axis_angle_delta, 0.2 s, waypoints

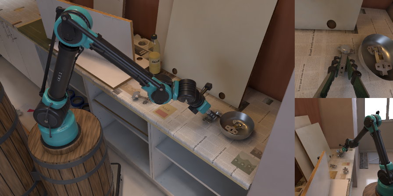R 915 -35 25, 51 30 -81, 51 -86 0, 17. Camera 658 -959 948, -2 75 -66, 100 0 -4

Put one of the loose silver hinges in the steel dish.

position: -0.3 0.3 1.8; gripper: 0.0
